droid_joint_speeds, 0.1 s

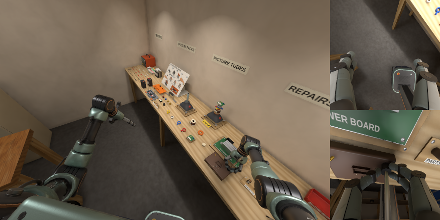R joints 35 16 35 20 -91 107, 487 -362 54, -29 18 -94, -53 -85 0, 16, tips 0 -16 145, 12 17 146, -12 17 146. L joints 18 29 107 28 -105 97, 539 366 302, 31 2 -95, -1 -100 -3, 126, tips 0 75 145, 12 -74 147, -12 -74 147. Torso joints 887. Base. Head 11 43. Camera 137 16 853, 71 13 -69, 18 -98 0

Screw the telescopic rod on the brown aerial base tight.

[-0.56, 0.28, 0.75, 0.92, 0.18, 1.96, 0.99, 0.000, 0.000, 0.000, 0.000, 0.015, 0.008, 0.000, 0.000, 0.000, 0.00, 0.00, 0.00, 0.00, 0.00, 0.00, 0.00, 0.000, 0.000, 0.000, 0.000, 0.000, 0.000, 0.000, 0.000, 0.000, 0.000, 0.000, 0.000, 0.00, 0.00, 0.00]
